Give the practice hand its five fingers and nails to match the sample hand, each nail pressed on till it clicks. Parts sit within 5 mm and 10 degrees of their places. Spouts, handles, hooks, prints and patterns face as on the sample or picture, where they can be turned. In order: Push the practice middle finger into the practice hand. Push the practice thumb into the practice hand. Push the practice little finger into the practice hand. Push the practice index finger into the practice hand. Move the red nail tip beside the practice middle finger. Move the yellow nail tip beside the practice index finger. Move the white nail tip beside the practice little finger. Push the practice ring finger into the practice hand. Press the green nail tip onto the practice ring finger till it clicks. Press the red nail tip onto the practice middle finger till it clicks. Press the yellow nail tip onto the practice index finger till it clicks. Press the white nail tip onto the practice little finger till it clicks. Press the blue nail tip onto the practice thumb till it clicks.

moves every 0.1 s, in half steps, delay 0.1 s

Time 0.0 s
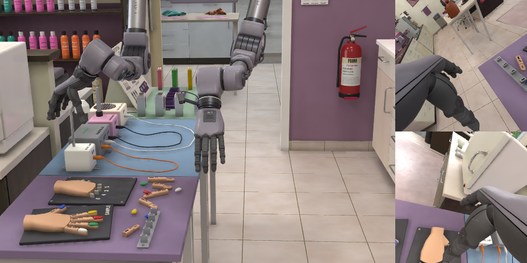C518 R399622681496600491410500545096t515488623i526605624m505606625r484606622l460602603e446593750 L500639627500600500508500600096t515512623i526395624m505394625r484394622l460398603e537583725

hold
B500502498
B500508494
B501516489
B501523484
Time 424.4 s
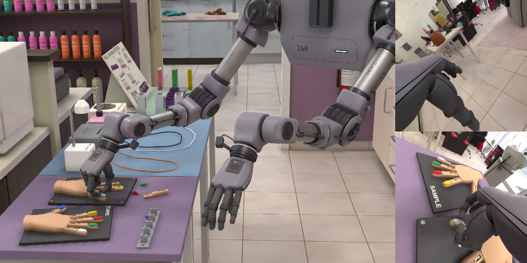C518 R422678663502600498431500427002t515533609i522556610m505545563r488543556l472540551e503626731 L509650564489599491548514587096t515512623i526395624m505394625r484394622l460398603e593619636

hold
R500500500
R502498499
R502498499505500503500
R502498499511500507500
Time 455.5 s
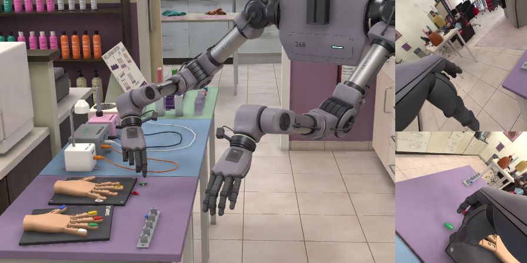C518 R450671697501600497518497402048t515505626i524591628m505546601r489540566l473538559e498612780 L510650582489599491549514586096t515512623i526395624m505394625r484394622l460398603e594619654

Rm500500483
Rm500500494
hold
Rt500501500i499495501
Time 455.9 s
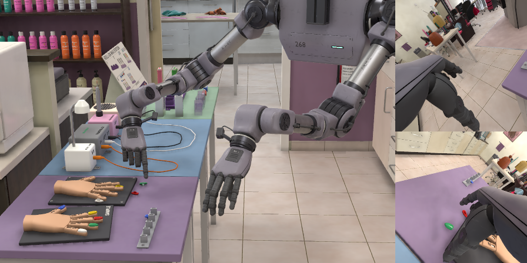C518 R450671697501600497518497402071t515488623i526605625m505543575r489540566l473538559e498612780 L510650582489599491549514586096t515512623i526395624m505394625r484394622l460398603e594619654

Rt500505501i499492501
Rt500508501i499490500
Rt500510501i499490500
Rt500510500i499490495
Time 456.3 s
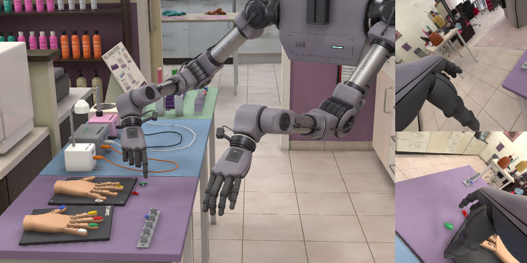C518 R450671697501600497518497402057t515496624i525593625m505543574r489540566l473538559e498612780 L510650582489599491549514586096t515512623i526395624m505394625r484394622l460398603e594619654

Rt500510496i499490491
Rt500511491i499490487
Rt500511487i499491489
Rt500510488i499491493
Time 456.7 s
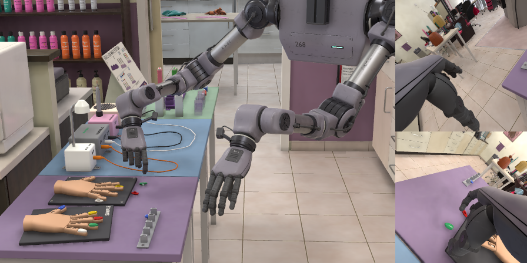C518 R450671697501600497518497402034t515511616i524578612m505543574r489540566l473538559e498612780 L510650582489599491549514586096t515512623i526395624m505394625r484394622l460398603e594619654

Rt500510492i499491497
Rt500510497i499490500
Ri499495500
Ri499495500
